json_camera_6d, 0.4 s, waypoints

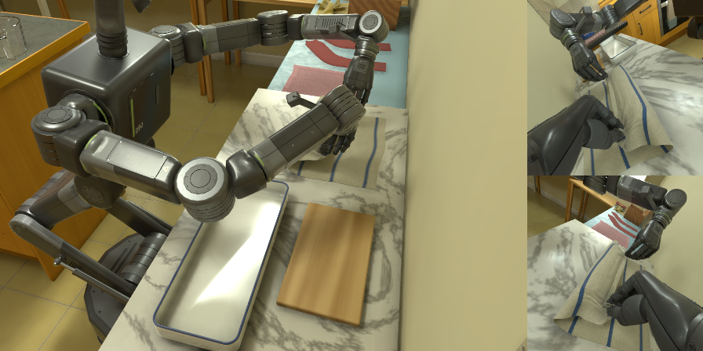R 150 -68 1007, -12 68 72, 36 -65 67, 0, tips 15 39 125, 21 51 126, 4 48 127, -13 47 122, -28 49 109. L 224 -197 1158, -15 74 65, 27 -60 75, 0, tips 14 -40 125, 22 -51 126, 4 -48 126, -12 -47 122, -27 -49 109. Base. Camera 1528, 0 -76 -65
{"right": {"position": [0.150, -0.068, 1.007], "rotation": [-0.926, -0.340, 0.164, 0.357, -0.646, 0.675], "gripper": 0.000, "thumb": [0.015, 0.039, 0.125], "index": [0.021, 0.051, 0.126], "middle": [0.004, 0.048, 0.127], "ring": [-0.013, 0.047, 0.122], "little": [-0.028, 0.049, 0.109]}, "left": {"position": [0.224, -0.197, 1.158], "rotation": [-0.949, -0.294, 0.112, 0.274, -0.600, 0.752], "gripper": 0.000, "thumb": [0.014, -0.040, 0.125], "index": [0.022, -0.051, 0.126], "middle": [0.004, -0.048, 0.126], "ring": [-0.012, -0.047, 0.122], "little": [-0.027, -0.049, 0.109]}, "base": [0.000, 0.000, 0.000]}

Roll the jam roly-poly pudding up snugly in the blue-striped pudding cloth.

{"right": {"position": [0.150, -0.071, 1.002], "rotation": [-0.926, -0.339, 0.166, 0.358, -0.645, 0.675], "gripper": 0.000, "thumb": [0.016, 0.040, 0.123], "index": [0.021, 0.057, 0.127], "middle": [0.004, 0.057, 0.127], "ring": [-0.013, 0.055, 0.123], "little": [-0.030, 0.058, 0.111]}, "left": {"position": [0.226, -0.202, 1.156], "rotation": [-0.950, -0.291, 0.112, 0.273, -0.601, 0.751], "gripper": 0.000, "thumb": [0.017, -0.054, 0.118], "index": [0.021, -0.049, 0.125], "middle": [0.004, -0.053, 0.125], "ring": [-0.013, -0.055, 0.122], "little": [-0.030, -0.061, 0.111]}, "base": [0.000, 0.000, 0.000]}
